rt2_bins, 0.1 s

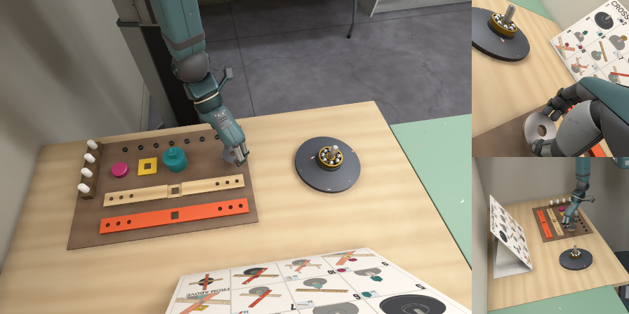R 430 327 57, 1 0 -100, 77 64 1, 39, tips 14 21 124, 24 73 125, 6 76 125. Base. Camera 774 392 605, -51 -9 -86, -9 99 -5

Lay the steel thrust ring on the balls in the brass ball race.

0 128 147 133 129 128 135 192 128 128 128 128 128 128 128 128 128 128 128 128
